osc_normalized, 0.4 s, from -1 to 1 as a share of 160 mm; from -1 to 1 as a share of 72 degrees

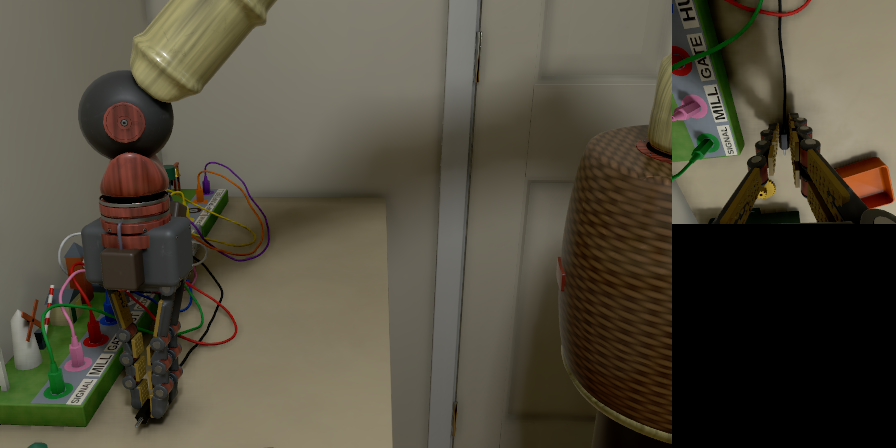R 644 376 30, -1 9 -100, -100 -6 0, 13. Base. Camera 342 902 433, 19 -91 -36, -98 -20 -1

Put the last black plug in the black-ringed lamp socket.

[-0.612, -0.195, 0.075, 0.000, 0.000, 0.000, 1.00, 0.000, 0.000, 0.000]
